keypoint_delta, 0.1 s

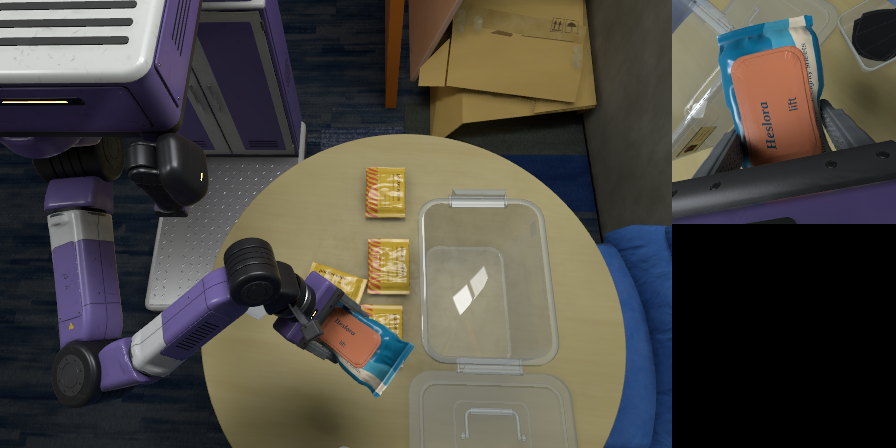R -37 943 175, 47 86 -18, -59 16 -79, 79. Camera 1209, -5 92 38, 100 6 0

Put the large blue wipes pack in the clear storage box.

R543489528514489469496500499
